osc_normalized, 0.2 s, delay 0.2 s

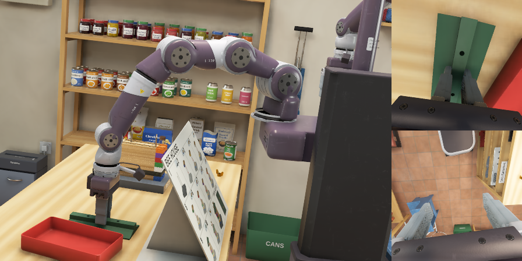R 344 -59 357, 0 0 -100, 0 100 0, 94. L -100 632 29, -1 0 -100, -99 17 1, 21. Base. Camera -1407 432 611, 97 -2 -24, 1 -99 10

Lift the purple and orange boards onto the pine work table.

[0.000, 0.000, 0.000, 0.000, 0.000, 0.000, -1.00, -0.001, -0.002, 0.000, -0.001, -0.004, -0.001, -0.64, 0.000, 0.000, 0.000]
